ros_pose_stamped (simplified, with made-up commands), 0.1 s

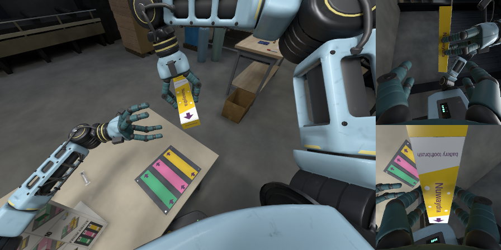R 427 -126 1312, -25 -22 -94, -19 -94 27, 46, tips 19 -31 131, 19 31 131, -19 31 131, -19 -31 131. L 412 -9 1260, -20 -97 16, -4 17 98, 101, tips 19 59 131, 19 -58 131, -19 -59 131, -19 59 131. Base. Head -20 50. Camera 126 -26 1565, 60 -22 -77, -34 -94 0
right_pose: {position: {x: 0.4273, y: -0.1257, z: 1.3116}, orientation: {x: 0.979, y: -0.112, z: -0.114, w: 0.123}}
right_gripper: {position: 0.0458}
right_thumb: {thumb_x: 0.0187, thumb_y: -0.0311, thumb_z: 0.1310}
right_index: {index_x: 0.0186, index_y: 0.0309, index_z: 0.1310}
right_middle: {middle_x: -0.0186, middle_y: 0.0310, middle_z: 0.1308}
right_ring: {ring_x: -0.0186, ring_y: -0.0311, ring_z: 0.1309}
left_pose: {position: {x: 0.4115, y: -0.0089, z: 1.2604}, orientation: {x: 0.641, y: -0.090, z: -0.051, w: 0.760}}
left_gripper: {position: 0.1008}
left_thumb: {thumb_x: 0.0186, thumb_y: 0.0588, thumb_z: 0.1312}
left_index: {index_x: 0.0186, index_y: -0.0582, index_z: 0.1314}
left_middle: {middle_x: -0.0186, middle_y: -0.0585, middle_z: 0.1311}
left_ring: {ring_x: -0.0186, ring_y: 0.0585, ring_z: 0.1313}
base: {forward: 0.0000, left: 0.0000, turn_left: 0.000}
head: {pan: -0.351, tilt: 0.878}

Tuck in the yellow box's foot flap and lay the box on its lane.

right_pose: {position: {x: 0.4111, y: -0.1230, z: 1.3164}, orientation: {x: 0.980, y: -0.094, z: -0.121, w: 0.125}}
right_gripper: {position: 0.0310}
right_thumb: {thumb_x: 0.0186, thumb_y: -0.0221, thumb_z: 0.1294}
right_index: {index_x: 0.0186, index_y: 0.0164, index_z: 0.1280}
right_middle: {middle_x: -0.0186, middle_y: 0.0173, middle_z: 0.1284}
right_ring: {ring_x: -0.0186, ring_y: -0.0170, ring_z: 0.1279}
left_pose: {position: {x: 0.4468, y: -0.0130, z: 1.2706}, orientation: {x: 0.591, y: -0.066, z: -0.045, w: 0.803}}
left_gripper: {position: 0.1011}
left_thumb: {thumb_x: 0.0183, thumb_y: 0.0587, thumb_z: 0.1315}
left_index: {index_x: 0.0186, index_y: -0.0585, index_z: 0.1313}
left_middle: {middle_x: -0.0186, middle_y: -0.0588, middle_z: 0.1310}
left_ring: {ring_x: -0.0186, ring_y: 0.0588, ring_z: 0.1312}
base: {forward: -0.0001, left: 0.0000, turn_left: 0.000}
head: {pan: -0.349, tilt: 0.877}
